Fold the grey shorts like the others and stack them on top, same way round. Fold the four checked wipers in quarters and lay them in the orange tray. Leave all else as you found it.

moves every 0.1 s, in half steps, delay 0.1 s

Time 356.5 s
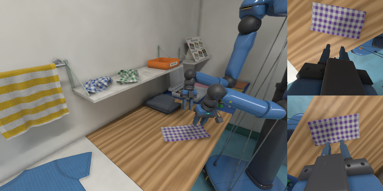C524 R563619443489595470401486493033e644585477 L566619403484595528599514508033e651585375

R500536500e500540500 L502536499e500540500
R500536500e500540500 L500538500e500540500
R500538500e500540500 L500540500e500540500
R500540500e500540500 L500540500e500540500
R500538500e500540500 L500538500e500540500
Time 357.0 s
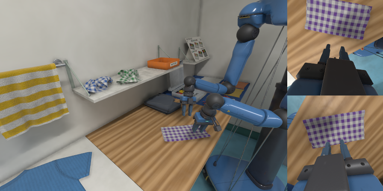C524 R563631443489595470401486493033e644599477 L566631403484595528599514508033e651598375

R502536501e500540500 L500536500e498540501
R500534500e500540500 L500534500e498540501
R500526500e496538499 L500526500e496538501
R500512500e498524499 L500512500e496524501
hold
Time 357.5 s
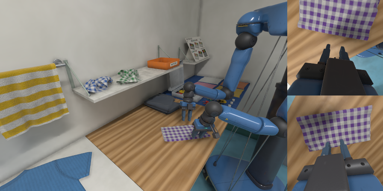C524 R563639443489595470401486492033e644608477 L566640403484595528599514508033e651607375

hold
R502502499
hold
hold
R496500501 L496502501
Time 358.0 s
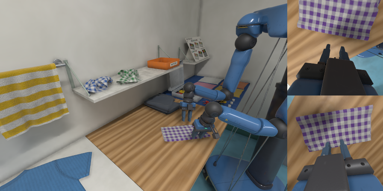C524 R563640443489595470401486493033e644608477 L566640403484595528599514508033e650608375

R492500500 L491500505
R482500501499500498500 L480500512499500498500
R471500502501500496503 L470500519501500496500
R459500503500500494500 L459500524500500494500
R447502504500500492500 L447500527500500492503
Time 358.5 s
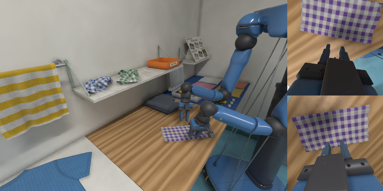C524 R558640443491595470401488492033e639608476 L561640406487595528599512508033e645607376

R441502504502500491500 L439502527502500491500
R438502502502500491500 L435502528502498491500
R436502503501498489500 L435502526501498489500
R436502501501498489500 L435502522501500489500
R434504499501500489500 L434504518501500489500
